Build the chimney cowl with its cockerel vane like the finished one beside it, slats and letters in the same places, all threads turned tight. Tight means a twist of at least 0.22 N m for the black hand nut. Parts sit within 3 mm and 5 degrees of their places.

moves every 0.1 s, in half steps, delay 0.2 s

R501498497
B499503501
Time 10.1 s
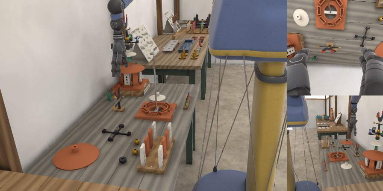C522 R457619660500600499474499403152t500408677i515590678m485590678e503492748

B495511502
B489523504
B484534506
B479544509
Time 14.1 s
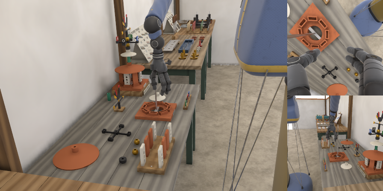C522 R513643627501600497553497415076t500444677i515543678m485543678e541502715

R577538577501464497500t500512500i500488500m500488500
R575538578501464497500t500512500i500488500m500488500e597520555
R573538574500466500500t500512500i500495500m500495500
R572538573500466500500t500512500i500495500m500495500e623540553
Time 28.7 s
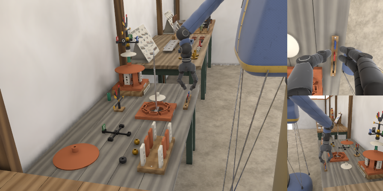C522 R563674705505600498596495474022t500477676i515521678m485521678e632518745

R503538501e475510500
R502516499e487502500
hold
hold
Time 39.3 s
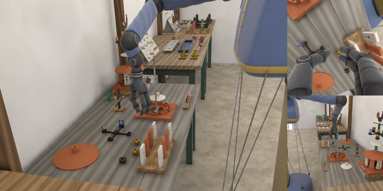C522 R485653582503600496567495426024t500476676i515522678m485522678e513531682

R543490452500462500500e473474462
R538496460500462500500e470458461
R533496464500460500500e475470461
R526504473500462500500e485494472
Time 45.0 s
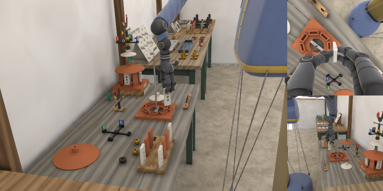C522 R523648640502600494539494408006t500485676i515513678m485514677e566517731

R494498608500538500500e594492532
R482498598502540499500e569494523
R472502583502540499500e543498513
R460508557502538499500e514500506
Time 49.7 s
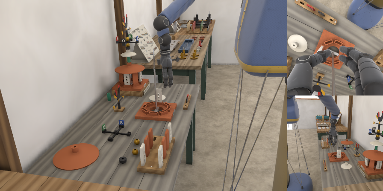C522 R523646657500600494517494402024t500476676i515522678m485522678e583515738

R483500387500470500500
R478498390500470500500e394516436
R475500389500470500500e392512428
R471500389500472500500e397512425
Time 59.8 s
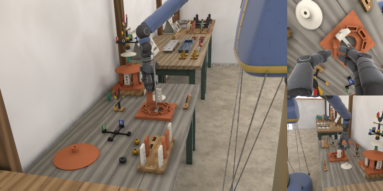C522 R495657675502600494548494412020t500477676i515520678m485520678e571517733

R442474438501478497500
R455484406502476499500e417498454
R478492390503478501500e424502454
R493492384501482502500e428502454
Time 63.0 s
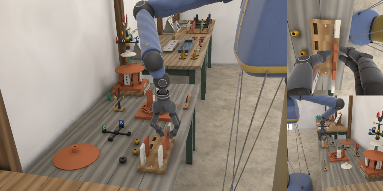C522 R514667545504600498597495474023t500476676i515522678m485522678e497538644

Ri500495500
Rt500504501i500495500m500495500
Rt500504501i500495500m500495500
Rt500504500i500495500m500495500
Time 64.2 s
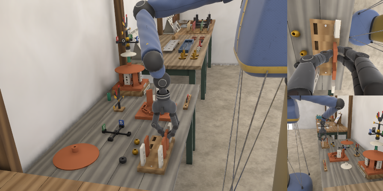C522 R514667546504600498596495474006t500485676i515513678m485514678e497538644

hold
R504482498
R502464499
R496444500500496500500
R489432508500494500500
R473436535500486500500
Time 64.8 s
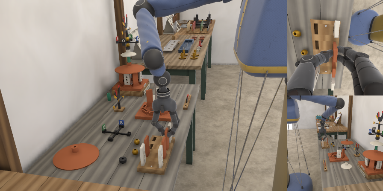C522 R514664546504600498596496474006t500485676i515513678m485514678e497536644

R464450564500478500500
R476468592500476500500e527452585
R494480608503478501500e534458595
R512486612501480502500e545468603
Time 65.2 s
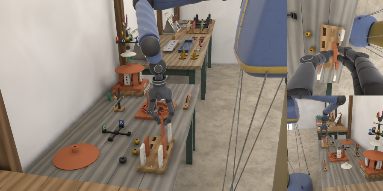C522 R509652553504600498599496484006t500485676i515513678m485514678e498526653

R518488611500482500500
R525492611502482499500
R527492610502482499500
R528494609502484499500e570480603
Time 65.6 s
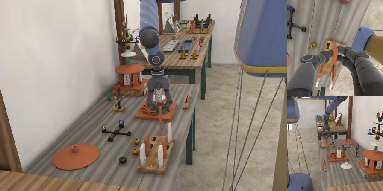C522 R511648579503600499600497501006t500485676i515513678m485514678e510517680

R528494609500484500500e579478603
R530494608501484502500e585480600
R531494610503484501500e591486599
R532494608502484499500e597488593
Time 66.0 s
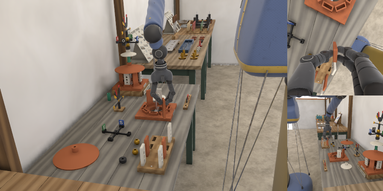C522 R515648600503600499599497512006t500485676i515513678m485514678e521514696

R530496608500484500500e606482593
R528498609500482500500
R527496610502482499500
R525498611502482499500
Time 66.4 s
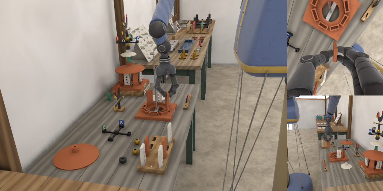C522 R521647624502600500597498523006t500485676i515513678m485514678e542511716

R522500610501482502500
R513504611501482502500e628514561
R502510607501480502500
R488524588502480499500
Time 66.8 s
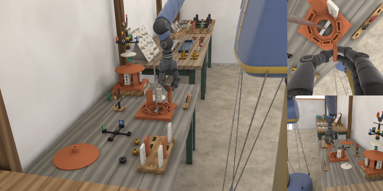C522 R526648648502600500593498536006t500485676i515513678m485514678e566509731

R478534561502482499500
R479536529501490502500
R491530509501496502500
R502516499
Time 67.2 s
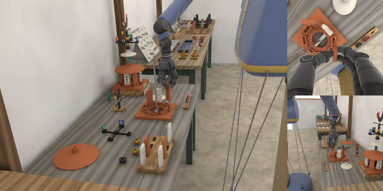C522 R524653667502600500587498549006t500485676i515513678m485514678e581512737

R503502496
hold
hold
hold
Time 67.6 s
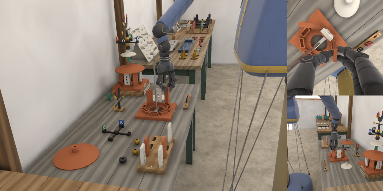C522 R523657668502600500586498550006t500485676i515513678m485514678e581514737

R500500496499502503500
R500502496
R500504496499502503500
R500506496
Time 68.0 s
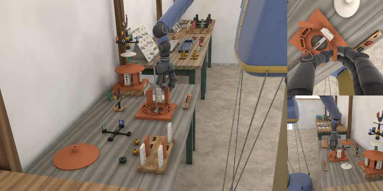C522 R523658668501600500587499550006t500485676i515513678m485514678e581514737

R501508497
R501508497
R501508497
R501508497
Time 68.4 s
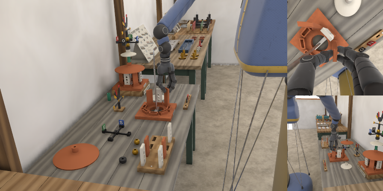C522 R523660668500600500587500549006t500485676i515513678m485514678e581516737

R502506499
R502506499
R503504496
R503502496
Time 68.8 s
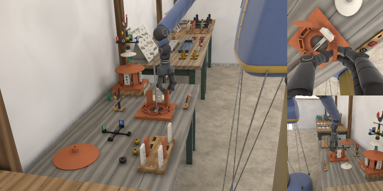C522 R523662668500600500587500549006t500485676i515513678m485514678e581517737

R501500497
hold
hold
Rt500513495i500489496m500489496
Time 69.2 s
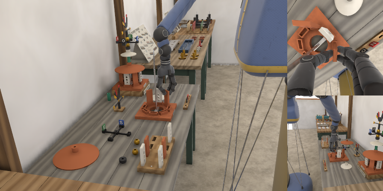C522 R523663668500600500587500549006t500485676i515513678m485514678e580517737

R502500499t500505499i500496499m500496499
R502498499t500499500i500501500m500501500
R502494499t500498500i500502500m500502500
R501482497t500497500i500503500m500503500
R503466496t500496500i500504500m500504500e508484502
R503442494500502500500t500494500i500507500m500506500e514472506
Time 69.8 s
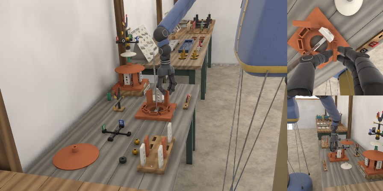C522 R523663668500600500587500549010t500482677i515515678m485515678e581517737

R509428486500504500500e519472506
R519438458502512499500e499480503
R530456428501522497500m500502500e469490489
R523476402501526497500e436500477
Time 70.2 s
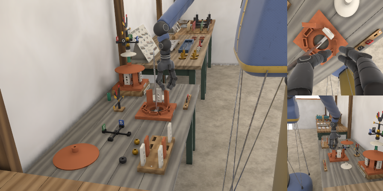C522 R523653667500600499588501548022t500477677i515521678m485521678e583512738

R508486387501524497500e407508461
R501494382501522497500e393516448
R497496379501522497500e388516442
R494498381500520500500e390516434
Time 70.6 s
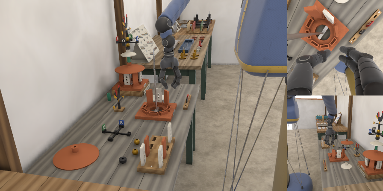C522 R527647649501600500594499533024t500476677i515523678m485523678e570511733

R490500383500520500500
R487500382499520498500
R487502382499520498500e400522415
R487502382500520500500e406522412
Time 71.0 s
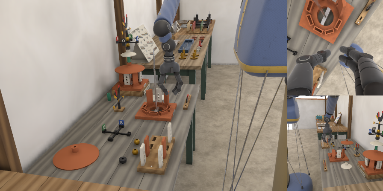C522 R526647624501600500598499518024t500476677i515523678m485523678e545515718

R487502382500520500500e412524406
R489504381499520498500e420526404
R489508381499522498500e426526403
R487510385500522500500e435530403
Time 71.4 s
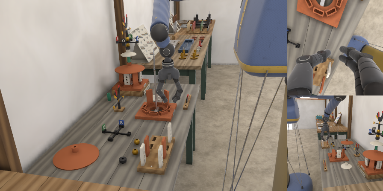C522 R523648599502600500600497503024t500476677i515523678m485523678e523520697

R488514387498522501500e445534405
R491524394498524501500e455540411
R491534410500524500500e467546425
R495552444499518498500e487550455
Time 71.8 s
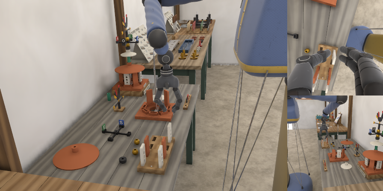C522 R520650575504600499599496487024t500476677i515523678m485523678e508526674

R499566476
R502560495498502501500
R502542499
R502522499
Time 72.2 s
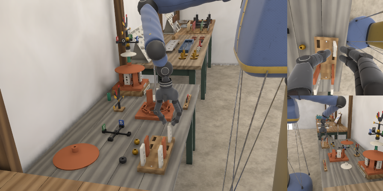C522 R519661562505600499597495474024t500476677i515523678m485523678e503536662

hold
hold
hold
Rt500505500i500496500m500496500
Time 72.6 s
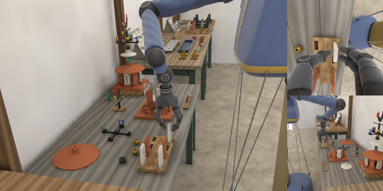C522 R519667562504600498597495474024t500476677i515523678m485523678e504540662

Rt500506500i500495500m500495500
Rt500506500i500495500
Rt500506500i500495500m500495500
Rt500506500i500495500m500495500
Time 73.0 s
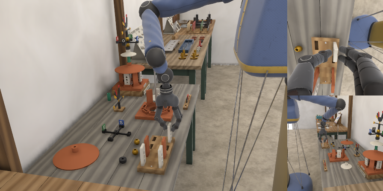C522 R519667562504600498597495474016t500480677i515519678m485519678e504540662

Rt500506500i500495500m500495500
Rt500504498i500497499m500498499
Rt500510495i500492497m500493497
Rt500517491i500487494m500487494
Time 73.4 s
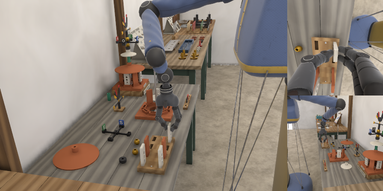C522 R519667562504600498597495474009t500485678i515516679m485516679e504540662

Rt500519491i500485494m500485494
Rt500519491i500485494
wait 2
R502484499
R502466499
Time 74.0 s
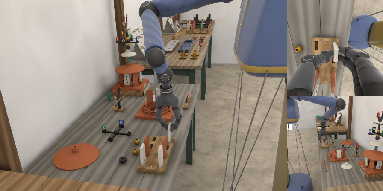C522 R519667562504600498597495474006t500486676i515515678m485515678e504540662

R498446501
R496434509
R486440537
R471454565e527448572
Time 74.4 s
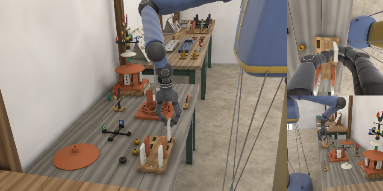C522 R518659563504600498597496474006t500486676i515515678m485515678e504536663

R464470587e541458587
R459478594e551464595
R458486599499502498500e558472592
R458488599e557468587
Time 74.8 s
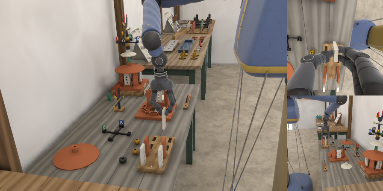C522 R512651577504600498597496475006t500486676i515515678m485515678e509526676

R458490599502500499500e556476577
R457490598e556478572
R457490598e556476568
R460492600
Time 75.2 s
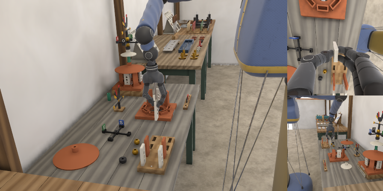C522 R503649599505600498596495474006t500486676i515515678m485515678e520520694

R460492600502500499500
R460494600
R460494600500500500500e548482545
R463496601
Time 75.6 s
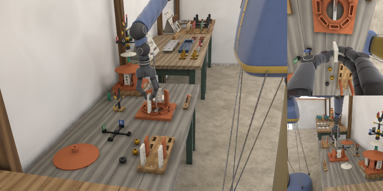C522 R494648620506600498596494474006t500486676i515515678m485515678e532516706

R466496602500502500500
R470498602
R478502604502500499500
R491510598e540500529
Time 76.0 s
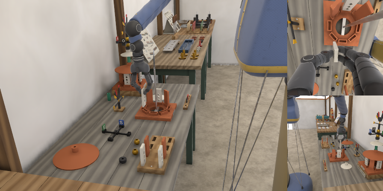C522 R486648642506600497596493474006t500486676i515515678m485515678e542513716

R508524575e535506524
R519534549e527514517
R517536523
R507528505
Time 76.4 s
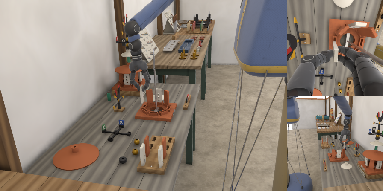C522 R485653662507600498596493474006t500486676i515515678m485515678e552513723

R504516495
hold
hold
hold
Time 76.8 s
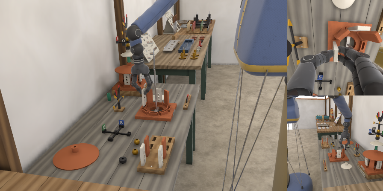C522 R486658663507600498596493474006t500486676i515515678m485515678e552515723

R502498499
R501502497
R499506498499502498500
R499506498
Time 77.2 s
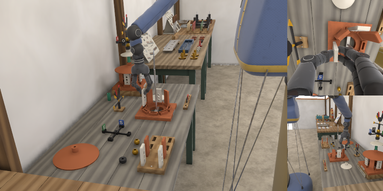C522 R486658663506600498596493474006t500486676i515515678m485515678e552515723

R502506499
R504508498
R503508496
R503506496t500518492i500484493m500485494
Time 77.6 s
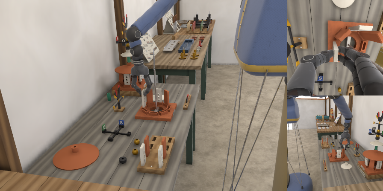C522 R486660663507600497596492473006t500486676i515515678m485515678e552517722

R501506497
R502506499
R502506499
R502504499
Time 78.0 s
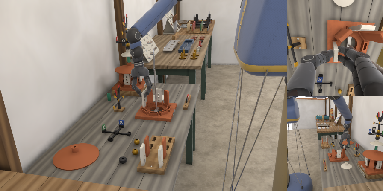C522 R486662663507600497596492473006t500486676i515515678m485515678e551518722

R501502497
R501500497
hold
hold
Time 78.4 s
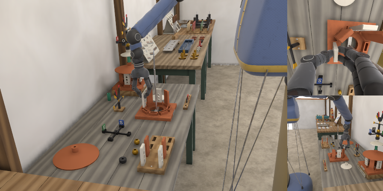C522 R486664663507600497596492473006t500486676i515515678m485515678e551519722

Rt500514494i500488495m500488495
R502498499t500506498i500495498m500495498
Rt500499500i500501500m500501500
R501494497t500498500i500502500m500502500
R501482497t500497500i500503500m500503500
R501466497t500496500i500504500m500504500
R500444496t500493500i500506500m500506500e509470509
R497430490i500504500m500504500e506466506
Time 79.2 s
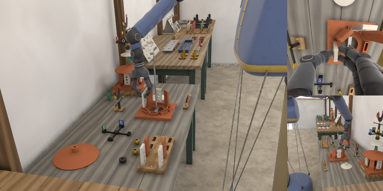C522 R486663663507600497596492473012t500483677i515517678m485518678e551519722

R484436465e484472491
R473452437500500500500e458480472
R475472409
R485484395
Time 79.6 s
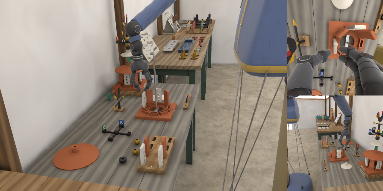C522 R485651660507600497596493473023t500477677i515522678m485522678e551512723

R496492386
R500492385501500502500
R504494387e440510446
R504496384e441510443
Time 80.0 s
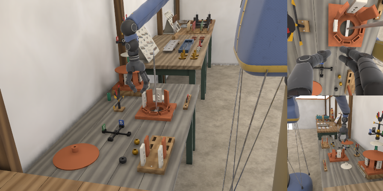C522 R481647640507600497596493473023t500476677i515522678m485523678e539512713

R503498385e441512441
R504498387500498500500e440514434
R508502387500498500500e445520434
R507498385e445516430
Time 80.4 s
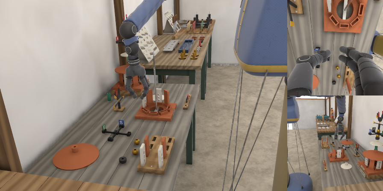C522 R481646616506600498596494473024t500476677i515522678m485523678e526514701

R508500387
R505500386499500503500
R505498386
R506502388e452516414
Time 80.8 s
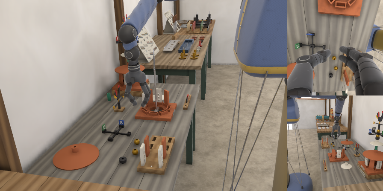C522 R482647593506600498596494474024t500476677i515522678m485523678e513517685

R508502387
R505500386
R507502385
R506502388
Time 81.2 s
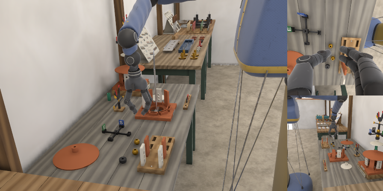C522 R483648569505600498596495474024t500476677i515522678m485523678e503520667

R508504387501500502500e468516401
R507504385e471512398
R507508385499498503500
R507514390
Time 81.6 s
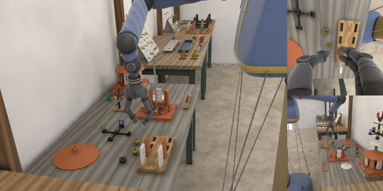C522 R485649543505600498596495474024t500476677i515522678m485523678e494525640

R506524404
R505536420
R503554451
R502564478
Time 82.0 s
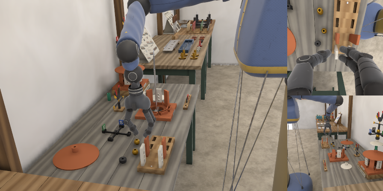C522 R486652523505600498597495474024t500476677i515522678m485523678e491529625

R502558499e506534490
R503540501499500503500
R502518499
hold
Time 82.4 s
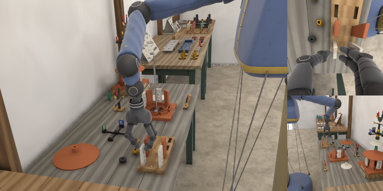C522 R486664517505600498597495474024t500476677i515522678m485523678e492538617

R502498499
hold
hold
hold
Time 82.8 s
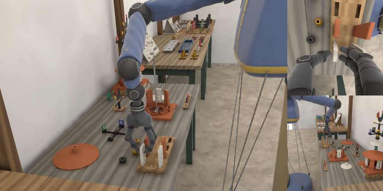C522 R486667517504600498597496474024t500476677i515522678m485523678e492539617

Rt500505500i500495500m500495500
hold
Rt500505500i500495500m500495500
Rt500505500i500495500m500495500
Rt500505500i500495500m500495500
